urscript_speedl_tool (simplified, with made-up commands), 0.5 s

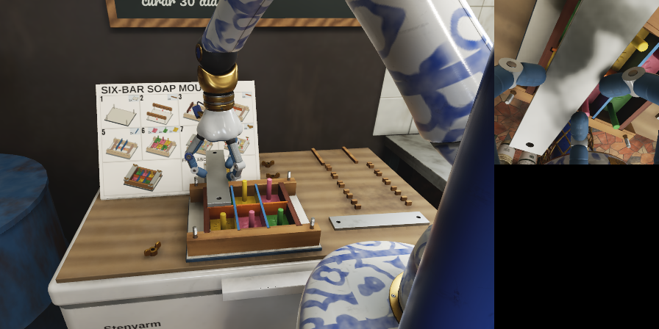R -53 340 612, 0 100 1, 99 0 12, 48, tips 0 -38 138, 23 17 132, -24 17 134. Base. Camera 1336, 0 46 89, 100 -1 0

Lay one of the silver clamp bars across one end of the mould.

speedl(in_tool([-0.014, -0.081, 0.068, -0.01, 0.00, -0.02]), a=5)
rq_move(195)
set_thumb([0.000, 0.000, 0.000])
set_index([0.000, 0.000, 0.000])
set_middle([-0.002, -0.002, 0.000])
set_base([0.000, 0.000, 0.000])
